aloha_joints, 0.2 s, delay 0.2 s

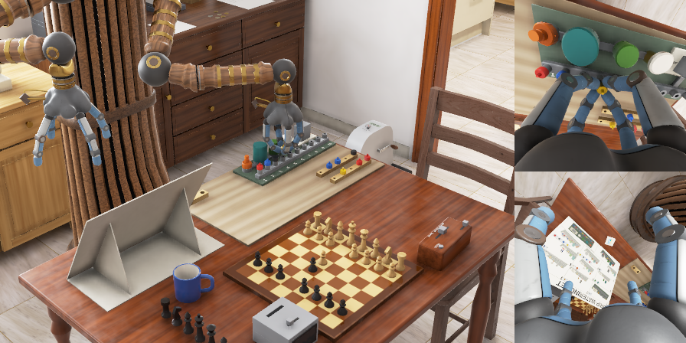R joints 96 78 -90 129 80 -97 -58, 450 -498 1089, 0 0 -100, 0 100 0, 195, tips 0 -110 179, 109 0 179, 0 109 179, -109 0 179. L joints -65 52 105 111 -49 -92 -81, 554 241 836, 0 0 -100, -86 52 0, 15, tips 0 20 176, 15 0 175, 0 -15 175, -19 -3 175. Torso joints 443. Base. Camera 2087 -1455 2042, -61 62 -49, 72 70 -1
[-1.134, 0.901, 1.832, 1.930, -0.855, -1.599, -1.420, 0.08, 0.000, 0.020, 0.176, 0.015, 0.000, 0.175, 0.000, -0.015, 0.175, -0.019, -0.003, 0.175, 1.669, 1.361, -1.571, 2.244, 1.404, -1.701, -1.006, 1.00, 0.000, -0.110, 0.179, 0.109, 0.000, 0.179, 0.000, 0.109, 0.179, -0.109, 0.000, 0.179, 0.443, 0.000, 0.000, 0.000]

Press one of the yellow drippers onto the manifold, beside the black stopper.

[-1.159, 0.892, 1.824, 1.904, -0.893, -1.569, -1.370, 0.00, 0.000, 0.010, 0.171, 0.002, 0.001, 0.167, 0.000, -0.005, 0.169, -0.007, -0.001, 0.168, 1.669, 1.361, -1.571, 2.244, 1.404, -1.701, -1.006, 1.00, 0.000, -0.110, 0.179, 0.109, 0.000, 0.179, 0.000, 0.109, 0.179, -0.109, 0.000, 0.179, 0.443, 0.000, 0.000, 0.000]
